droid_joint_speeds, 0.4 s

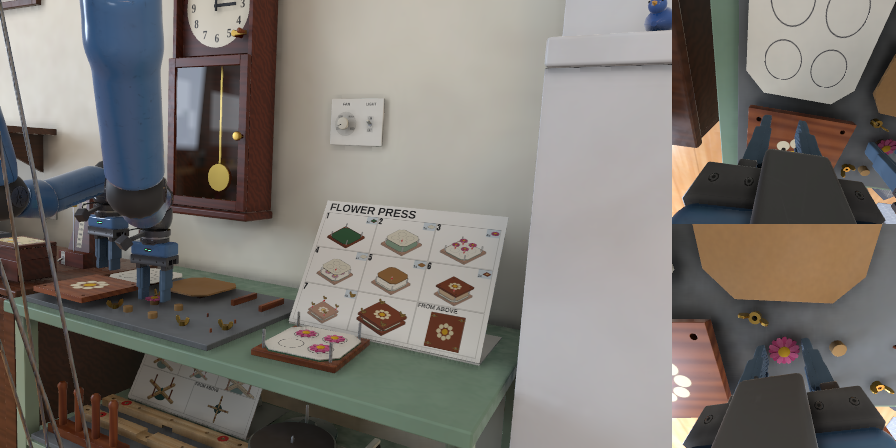R joints -41 25 65 0 -89 30, 458 117 775, 0 0 -100, 19 -98 0, 47. L joints 14 12 91 0 -103 -14, 495 318 813, 0 0 -100, -1 -100 0, 35. Torso joints 687. Base. Camera -423 -821 1105, 87 47 -12, 48 -88 5

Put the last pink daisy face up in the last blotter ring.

[0.01, 0.00, 0.00, 0.01, 0.00, -0.01, 0.52, 0.00, 0.00, 0.00, 0.00, 0.00, 0.00, 0.63, 0.000, 0.000, 0.000, 0.000]
